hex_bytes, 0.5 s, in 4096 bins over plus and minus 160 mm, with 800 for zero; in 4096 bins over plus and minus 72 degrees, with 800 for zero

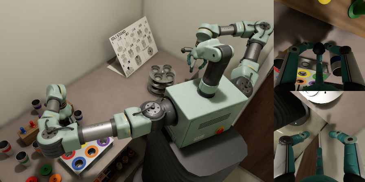R 379 761 956, 0 100 3, 52 -2 85, 61, tips 0 -39 147, 33 19 147, -33 19 147. L -338 912 627, 0 100 0, -18 0 98, 30, tips 0 23 146, 21 -12 146, -19 -11 147. Base. Camera 969, 3 72 70, 100 -4 0

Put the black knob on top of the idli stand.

5599FC7B181D7EF7FF9108008008008008008008008008006089013047FB80160EE578007DD7EE7D48247E782A8117E2800800800
